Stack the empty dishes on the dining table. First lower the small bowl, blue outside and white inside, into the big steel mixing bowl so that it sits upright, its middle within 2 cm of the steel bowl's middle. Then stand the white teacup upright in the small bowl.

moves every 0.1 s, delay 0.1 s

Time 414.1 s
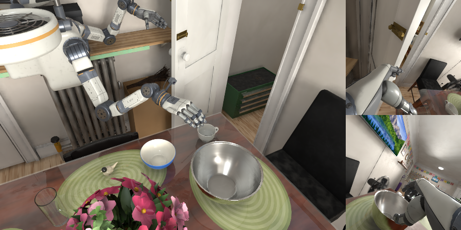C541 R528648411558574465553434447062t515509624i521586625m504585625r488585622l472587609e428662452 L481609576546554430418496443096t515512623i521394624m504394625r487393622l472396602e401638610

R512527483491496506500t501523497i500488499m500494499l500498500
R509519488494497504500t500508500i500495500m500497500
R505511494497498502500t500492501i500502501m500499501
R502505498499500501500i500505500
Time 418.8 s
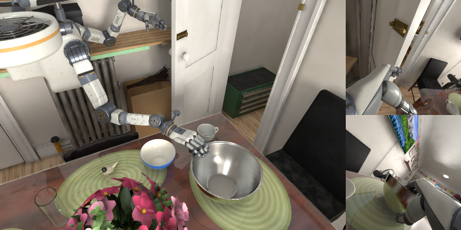C541 R530679407554574461560433456057t515511625i521583625m504582625r488583622l472585609e425669456 L481612576546554430418496443096t515512623i521394624m504394625r487393622l472396602e401641610

R490500510
R492500508
R495500506
R497500503i500498500
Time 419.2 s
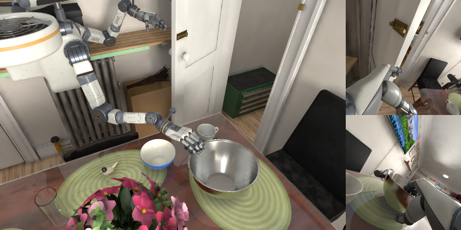C541 R527679411554574461560433456057t515511625i521583625m504582625r488583622l472585609e421671458 L481612576546554430418496443096t515512623i521394624m504394625r487393622l472396602e401641610

hold
hold
hold
R503501497t500505500i500497500m500499500r500494500l500494500
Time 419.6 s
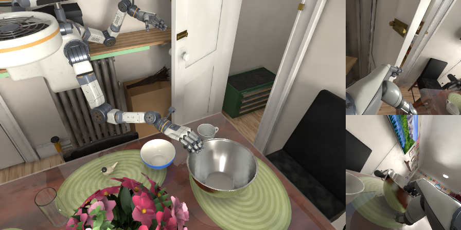C541 R526679411554574461560433456056t515511625i521583625m504582625r488583622l472585609e421671458 L481612576546554430418496443096t515512623i521394624m504394625r487393622l472396602e401641610

R506501494t501517498i500491499m500495499
R507500493t502531493i500484498m500491498l500499500
R507498493t502532491i500484497m500491498l500499500
R506495493500502501500t502526490i500485497m500493499l500498500
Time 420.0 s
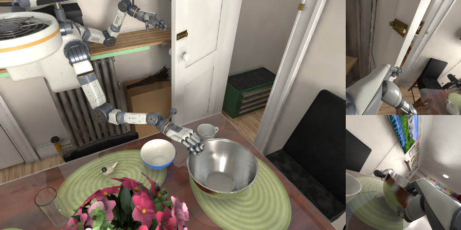C541 R529679408554574461560433456017t517539619i521569624m504574623r488578622l472581609e424669457 L481612576546554430418496443096t515512623i521394624m504394625r487393622l472396602e401641610

R505493493501504501500t501507498i500495499m500498500l500499500
R505491494501505501500t500508498i499486497m500490499r500493500l500499500
R504491494501505501500t501513495i499483496m500489499r500488500l500499500
R503492495501504501500t502521489i500483495m500489498
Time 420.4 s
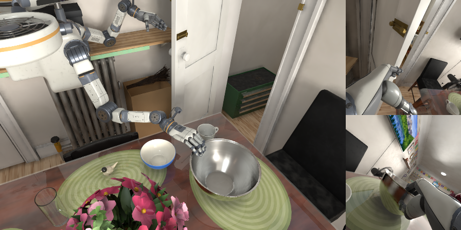C541 R531676405550576458558435451002t517545618i520560622m504564623r488571622l472579609e429667457 L481612576546554430418496443096t515512623i521394624m504394625r487393622l472396602e401641610

R502494496500503501500t502517492i500490497m500493499r500493500l500499500
R502496498t500510496i500493499m500497500r500494500
Rt499503500i500497500m500500501r500495500
Rt498495502i500501501m500503501
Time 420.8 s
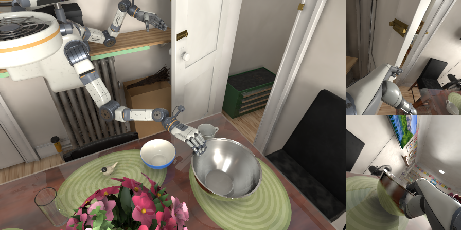C541 R532675404547577458558436449001t517544619i521560623m504560623r488562622l472579609e431666458 L481612576546554430418496443096t515512623i521394624m504394625r487393622l472396602e401641610

Ri500501501m500503501l500501500
Rt500507497i500496499m500499500l500499500
Rt501510496i500496499
Rt501512496i500495499m500496500r500498500l500499500
